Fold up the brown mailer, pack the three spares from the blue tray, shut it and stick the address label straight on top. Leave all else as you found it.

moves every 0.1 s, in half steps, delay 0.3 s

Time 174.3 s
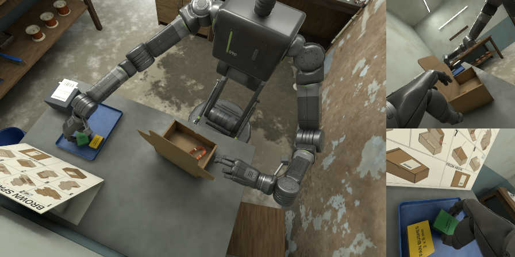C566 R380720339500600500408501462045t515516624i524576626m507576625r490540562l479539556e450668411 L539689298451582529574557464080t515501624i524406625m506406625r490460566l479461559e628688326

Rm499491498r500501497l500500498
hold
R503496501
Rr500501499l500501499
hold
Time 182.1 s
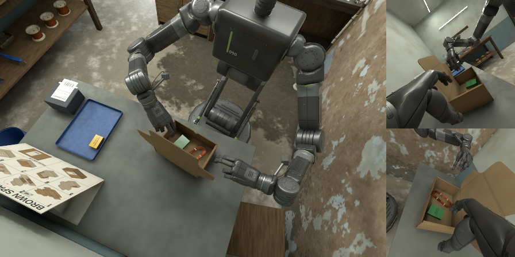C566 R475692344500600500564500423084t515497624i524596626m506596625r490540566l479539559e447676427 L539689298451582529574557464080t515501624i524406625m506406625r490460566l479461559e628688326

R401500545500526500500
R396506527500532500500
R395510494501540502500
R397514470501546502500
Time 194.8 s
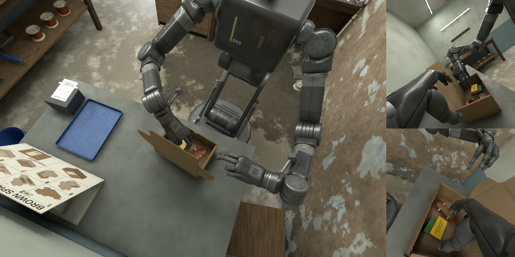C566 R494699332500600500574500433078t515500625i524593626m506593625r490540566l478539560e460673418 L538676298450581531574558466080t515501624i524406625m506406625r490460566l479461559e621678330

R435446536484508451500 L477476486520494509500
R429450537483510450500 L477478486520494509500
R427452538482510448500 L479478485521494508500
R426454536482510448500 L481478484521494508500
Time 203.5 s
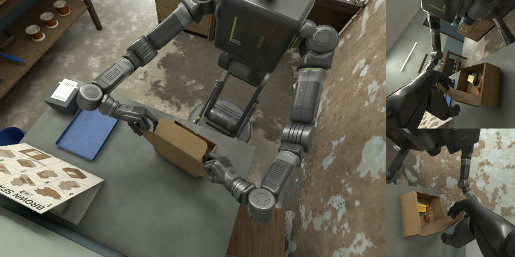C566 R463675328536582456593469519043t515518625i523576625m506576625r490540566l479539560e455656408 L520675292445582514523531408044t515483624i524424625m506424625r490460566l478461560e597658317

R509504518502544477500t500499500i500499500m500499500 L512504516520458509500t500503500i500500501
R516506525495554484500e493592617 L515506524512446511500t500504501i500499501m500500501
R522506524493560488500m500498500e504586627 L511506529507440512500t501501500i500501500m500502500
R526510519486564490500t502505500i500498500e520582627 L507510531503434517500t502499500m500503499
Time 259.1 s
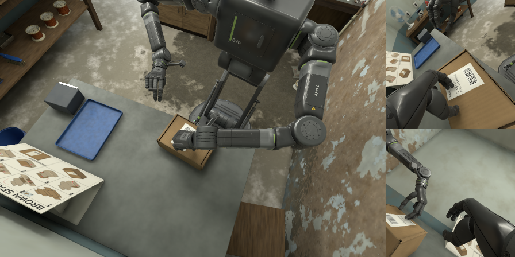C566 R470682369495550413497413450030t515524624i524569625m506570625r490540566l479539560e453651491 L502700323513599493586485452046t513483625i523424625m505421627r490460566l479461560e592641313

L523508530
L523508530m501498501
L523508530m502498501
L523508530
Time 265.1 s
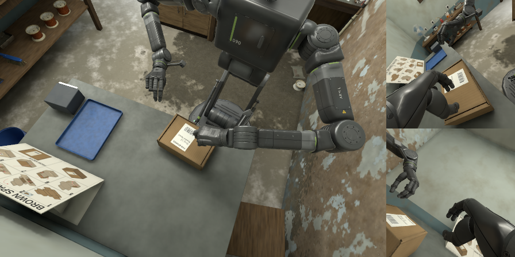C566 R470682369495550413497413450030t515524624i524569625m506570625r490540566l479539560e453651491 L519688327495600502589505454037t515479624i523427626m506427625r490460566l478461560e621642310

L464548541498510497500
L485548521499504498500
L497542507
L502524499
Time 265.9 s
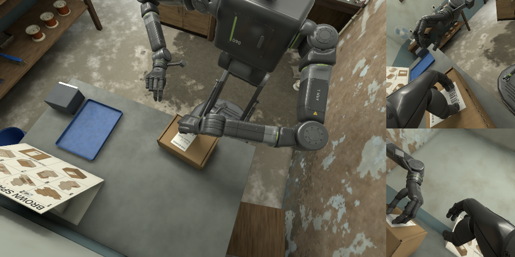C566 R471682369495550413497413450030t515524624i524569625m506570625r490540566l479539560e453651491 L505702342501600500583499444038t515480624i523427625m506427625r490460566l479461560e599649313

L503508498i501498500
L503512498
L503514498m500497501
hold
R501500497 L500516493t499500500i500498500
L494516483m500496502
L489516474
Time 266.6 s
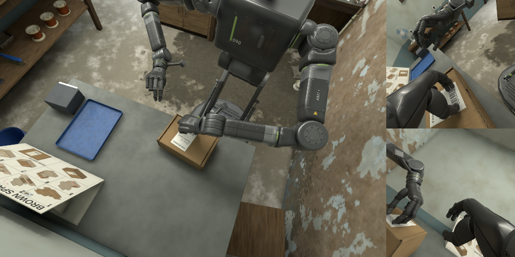C566 R471682369495550413497413450030t515524624i524569625m506570625r490540566l479539560e453651491 L505702342501600500583499444038t515480624i524427625m506428625r490460566l479461560e599649313

L484516467
L483518466t497500500m500495502
L484518463t496500500
L484518463t495500500
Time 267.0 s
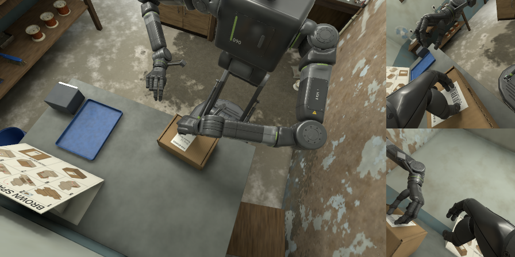C566 R471682369495550413497413451030t515524624i524569625m506570625r490540566l479539560e453651492 L503702340501600500583499444039t517481624i524426625m507427625r490460566l479461560e597649314

L487518464
L487518464t494500500m499495503
L485518465i499501501
L485518465
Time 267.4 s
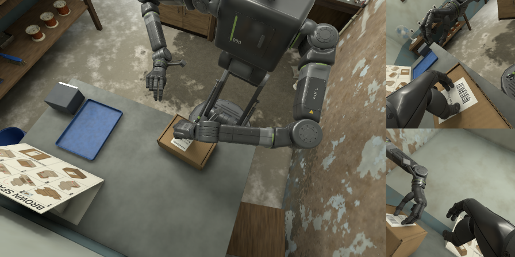C566 R471682369495550413497413450030t515524624i524569625m506570625r490540566l479539560e453651491 L499702335501600500583500444039t517480624i524425625m507427624r490460566l479461560e594649314

L487520464t497501500
L487520464i500501500
L487520464t499501500
L490520469
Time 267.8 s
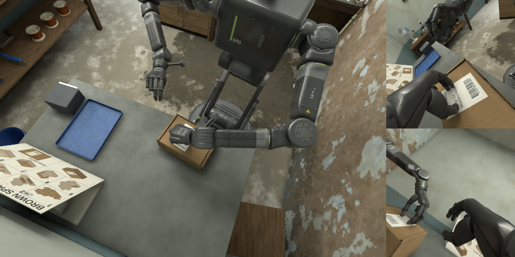C566 R471682369495550413497413450030t515524624i524569625m506570625r490540566l479539560e453651491 L496701330500600500582500443039t513480624i524426626m507426625r490460566l479461560e591649315

L496520479m498496502
Li500500499
Lt498501500
hold
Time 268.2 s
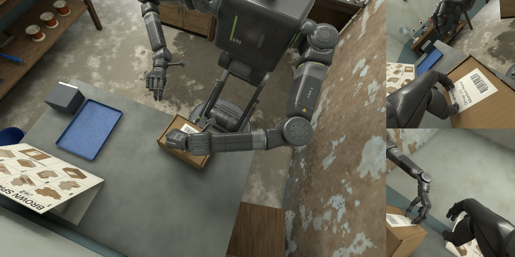C566 R471682369495550413497413450030t515524624i524569625m506570625r490540566l479539560e453651491 L492701325500600501582500443039t514480624i524427626m507426625r490460566l479461560e587649317

hold
L507494489m499497503
L515468486t497503501i500498501m499495503
L537448477501492502500t500502500
L565440472501486506500t502501500m501502498
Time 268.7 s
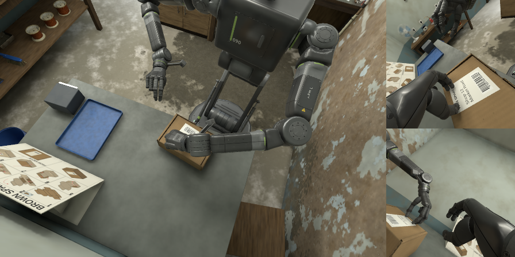C566 R471682369495550413497413451030t515524624i524569625m506570625r490540566l479539560e453651491 L492701324500600500582500443039t515480624i524427625m506425625r490460566l479461560e586649317

L593448464503484508500e606480474
L604458459505482508500m501503498e618482481
L606466455506480510500
L606470455505480508500
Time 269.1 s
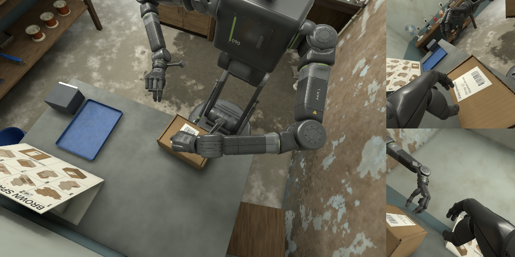C566 R470682368495550413497413450030t515524624i524569625m506570625r490540566l479539560e453651491 L501692319498600500586502449044t514482624i524425626m506423627r490460566l479461560e595646313

L606470455504482510500
L603470457504482510500
L596474461505484508500
L582476465504486507500
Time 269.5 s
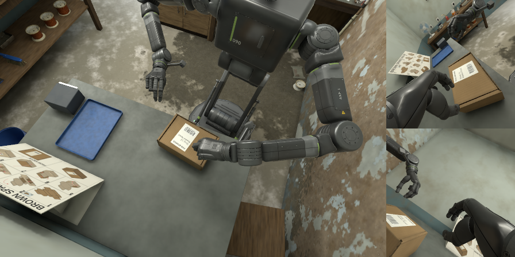C566 R471682368495550413497413450030t515524624i524569625m506570625r490540566l479539560e453651491 L523685310491600503592509462043t515482624i524425626m506424625r490460566l479461560e621643311

L548486479502492503500e546486514
L518494491
hold
hold
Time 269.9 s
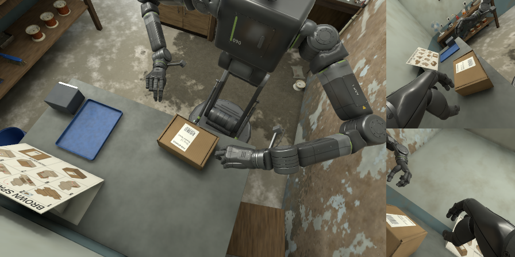C566 R471682369495550413497413450030t515524624i524569625m506570625r490540566l479539560e453651491 L541679303485599504595516472043t515482624i524425626m506424625r490460566l479461560e641642315

hold
hold
hold
hold
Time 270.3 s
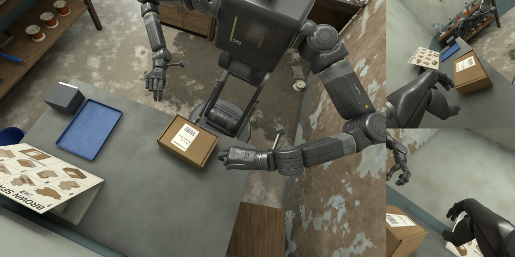C566 R470682368495550413497413450030t515524624i524569625m506570625r490540566l479539560e453651491 L541679302485599504595516472043t515482624i524425626m506424625r490460566l479461560e644640316

hold
hold
hold
hold
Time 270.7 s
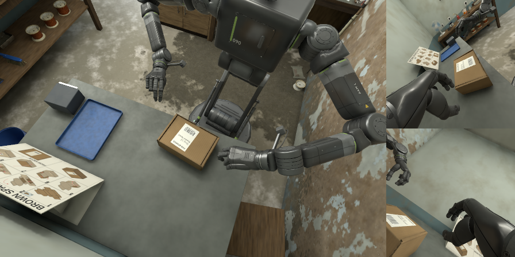C566 R471682368495550413497413450030t515524624i524569625m506570625r490540566l479539560e453651491 L542679302485599504595516472043t515482624i524425626m506424625r490460566l479461560e644640316

hold
hold
hold
hold
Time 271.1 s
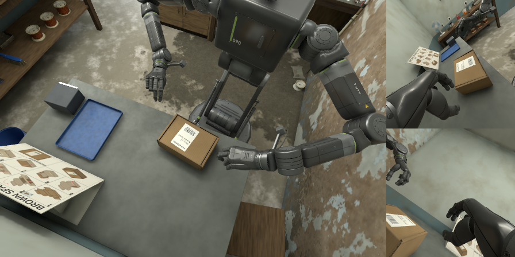C566 R471682368495550413497413450030t515524624i524569625m506570625r490540566l479539560e453651491 L541679302485599504595516472043t515482624i524425626m506424625r490460566l479461560e644640316

done
